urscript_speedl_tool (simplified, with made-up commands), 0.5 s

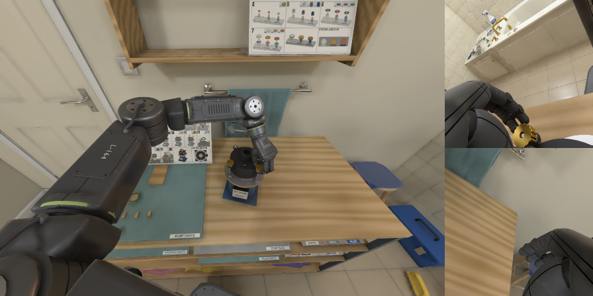R 477 234 146, 0 100 0, 31 0 95, 81, tips 13 -10 103, 18 89 104, 3 90 105, -11 90 102, -24 88 86. L 127 392 335, 0 100 0, -55 0 84, 23, tips 12 -22 104, 20 -58 105, 5 -57 104, -8 -35 48, -18 -33 44. Base. Head 18 42. Camera 616, 0 67 74, 100 0 0

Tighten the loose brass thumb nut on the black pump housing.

right: speedl(in_tool([0.000, 0.000, 0.000, 0.00, 0.00, 0.00]), a=5)
right: rq_move(0)
right: set_thumb([0.000, 0.000, 0.000])
right: set_index([0.000, 0.000, 0.000])
right: set_middle([0.000, 0.000, 0.000])
right: set_ring([0.000, 0.000, 0.000])
right: set_little([0.000, 0.000, 0.000])
left: speedl(in_tool([-0.001, 0.001, 0.001, -0.01, 0.01, -1.63]), a=5)
left: rq_move(184)
left: set_thumb([0.000, 0.000, 0.000])
left: set_index([0.000, 0.000, 0.000])
left: set_middle([0.000, 0.000, 0.000])
left: set_ring([0.000, 0.000, 0.002])
left: set_little([0.000, 0.000, 0.000])
set_base([0.000, 0.000, 0.000])
set_head([0.00, 0.00])
